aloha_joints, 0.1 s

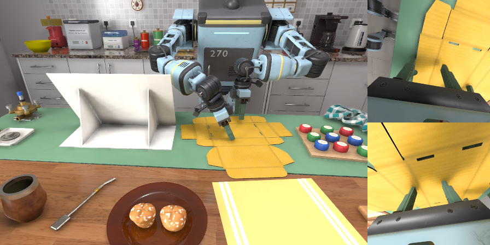R joints 100 19 -88 67 98 -63 -55, 582 -29 18, -5 44 -90, -99 -13 0, 64. L joints 97 19 -87 104 66 -91 2, 440 29 37, 7 1 -100, 99 13 7, 64. Torso joints 401. Base. Camera 1360 -155 442, -89 -7 -44, -7 100 0
[1.688, 0.329, -1.522, 1.814, 1.156, -1.583, 0.030, 0.58, 1.739, 0.323, -1.541, 1.163, 1.706, -1.104, -0.963, 0.58, 0.401, 0.000, 0.000, 0.000]

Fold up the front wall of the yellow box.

[1.659, 0.329, -1.546, 1.818, 1.109, -1.562, 0.047, 0.58, 1.718, 0.316, -1.558, 1.153, 1.686, -1.082, -0.965, 0.58, 0.400, 0.000, 0.000, 0.000]
